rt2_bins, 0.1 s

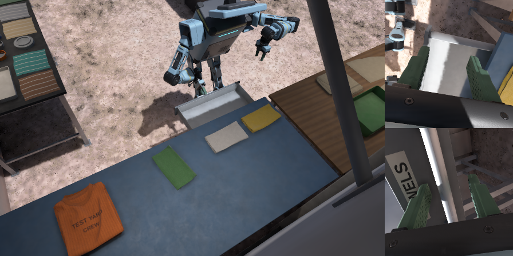R 249 -202 707, 92 -1 -40, -40 -2 -92, 50. L 354 174 1054, 1 0 -100, 100 -1 1, 51. Base. Camera 1373 -1091 2323, -46 32 -83, 50 86 6

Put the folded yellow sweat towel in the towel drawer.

0 122 123 130 128 128 128 140 129 128 128 128 128 128 138 128 128 128
